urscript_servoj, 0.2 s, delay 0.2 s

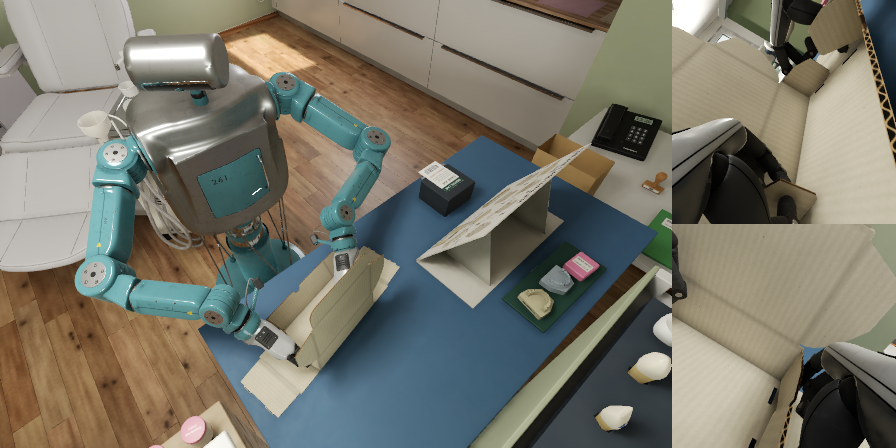R joints 79 35 -74 82 56 -47 43, 656 -122 18, 8 27 -96, 96 22 14, 38, tips 15 10 114, 14 84 115, 6 43 74. L joints 75 30 -76 95 26 -51 33, 638 66 24, 43 6 -90, -72 62 -31, 0, tips 13 -32 109, 20 -47 106, 7 -46 61. Torso joints 258. Base. Camera 1011 -197 898, -54 33 -77, 58 81 -6
servoj([1.3746, 0.6044, -1.2967, 1.4377, 0.9702, -0.8123, 0.7459]) # right
rq_move(153) # right
set_thumb([0.015, 0.010, 0.114]) # right
set_index([0.014, 0.084, 0.115]) # right
set_middle([0.006, 0.043, 0.074]) # right
servoj([1.3135, 0.5162, -1.3294, 1.6513, 0.4526, -0.8906, 0.5679]) # left
rq_move(255) # left
set_thumb([0.013, -0.032, 0.109]) # left
set_index([0.020, -0.047, 0.106]) # left
set_middle([0.007, -0.046, 0.061]) # left
set_torso([0.258])
set_base([0.000, 0.000, 0.0000])

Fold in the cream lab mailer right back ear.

servoj([1.4168, 0.5946, -1.3103, 1.4761, 0.9775, -0.8531, 0.7892]) # right
set_index([0.015, 0.083, 0.115]) # right
set_middle([0.006, 0.043, 0.075]) # right
servoj([1.2949, 0.5122, -1.3347, 1.6269, 0.4457, -0.8634, 0.5728]) # left
set_thumb([0.018, -0.044, 0.099]) # left
set_index([0.023, -0.033, 0.096]) # left
set_middle([0.007, -0.045, 0.063]) # left
set_torso([0.257])
set_base([0.000, 0.000, 0.0008])
